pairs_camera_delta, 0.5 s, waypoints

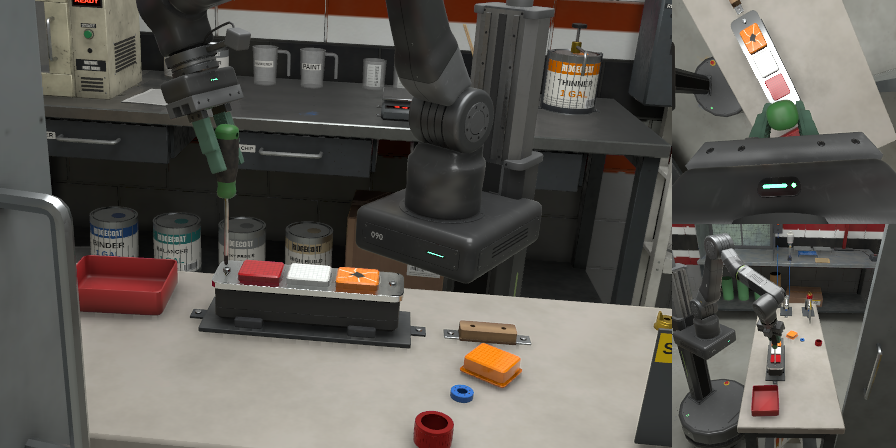R -150 -87 1069, 30 94 16, -45 28 -85, 32. Base. Camera 546, 5 -93 -36

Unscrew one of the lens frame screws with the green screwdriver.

position x=+4 y=+1 z=-2 rotation rx=-2.8 ry=+57.8 rz=+22.0 grip=-32 | base forward=+0 left=+0 turn_left=+0.0
